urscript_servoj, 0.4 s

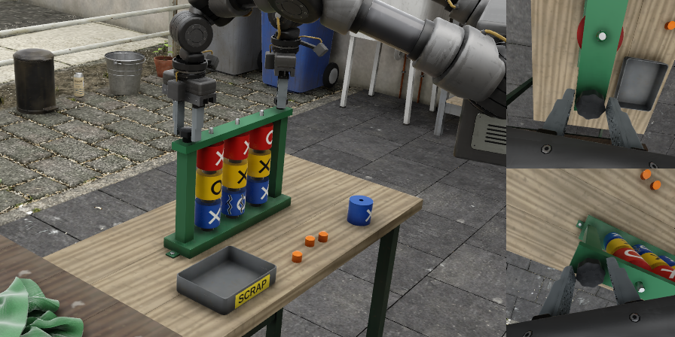R joints 113 1 -114 80 -70 27 148, 560 -42 277, 0 0 -100, -36 93 0, 41. L joints 115 15 -136 65 -64 37 -153, 656 274 276, 0 0 -100, -93 36 0, 41. Torso joints 728. Base. Camera 56 1536 783, 31 -87 -38, -93 -36 6
servoj([1.9749, 0.0181, -1.9928, 1.4036, -1.2286, 0.4684, 2.5831]) # right
rq_move(159) # right
servoj([2.0001, 0.2693, -2.3657, 1.1269, -1.1232, 0.6485, -2.6659]) # left
rq_move(159) # left
set_torso([0.728])
set_base([0.000, 0.000, 0.0000])

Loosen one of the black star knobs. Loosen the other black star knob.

servoj([1.9743, 0.0171, -1.9938, 1.4011, -1.2284, 0.4692, 2.5817]) # right
rq_move(213) # right
servoj([1.9995, 0.2659, -2.3669, 1.1220, -1.1237, 0.6520, -2.6672]) # left
rq_move(216) # left
set_base([0.000, 0.000, 0.0001])
